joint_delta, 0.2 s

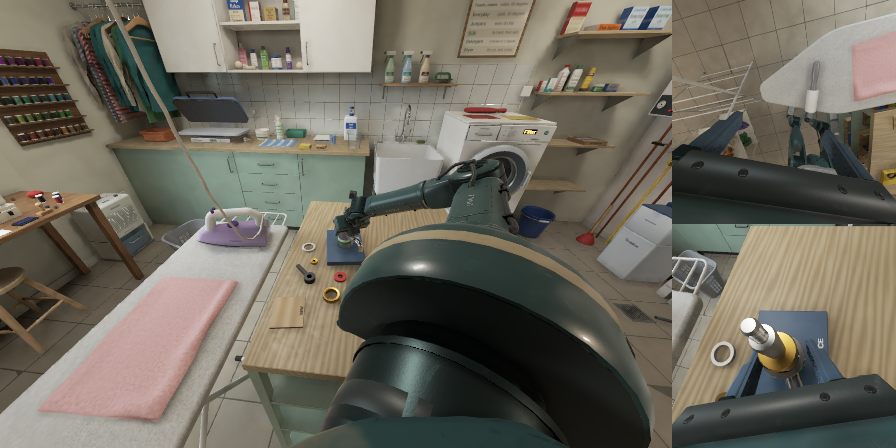R joints 46 93 -76 87 -126 34 62, 408 -678 85, 46 -42 -78, -65 -76 2, 60. L joints -24 137 37 88 132 -94 25, 436 322 428, 0 0 -100, 0 -100 0, 110. Torso joints 477. Base. Head -58 33. Camera 76 -76 565, 44 -71 -55, -85 -53 0

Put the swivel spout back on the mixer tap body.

R500500500500501501499504 B500500500
